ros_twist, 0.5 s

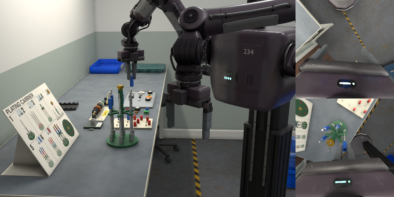R 175 -521 308, 0 0 -100, -96 27 0, 15. L 506 77 315, 0 0 -100, 0 100 0, 110. Base. Camera 1198 642 659, -67 -69 -28, -72 70 -1

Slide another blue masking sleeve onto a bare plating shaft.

right_twist: {linear: {x: -0.004, y: -0.010, z: -0.016}, angular: {x: 0.00, y: 0.00, z: 0.00}}
right_gripper: {position: 0.000}
left_twist: {linear: {x: 0.000, y: 0.000, z: 0.000}, angular: {x: 0.00, y: 0.00, z: 0.00}}
left_gripper: {position: 0.110}
cmd_vel: {linear: {x: 0.000, y: 0.000}, angular: {z: 0.000}}
